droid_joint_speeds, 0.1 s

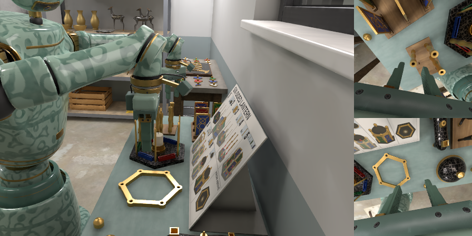R joints 113 59 -84 99 138 -125 82, 539 -333 222, 1 0 -100, 3 -100 0, 52. L joints 103 43 -84 96 127 -116 48, 564 225 155, 0 0 -100, -69 -73 0, 38. Torso joints 184. Base. Camera 623 -908 516, -3 92 -38, 100 4 3

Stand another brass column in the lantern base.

[0.00, 0.00, 0.00, 0.00, 0.00, 0.00, 0.00, 0.53, -0.02, 0.02, 0.00, 0.03, -0.02, 0.02, 0.01, 0.65, 0.000, 0.000, 0.000, 0.00]
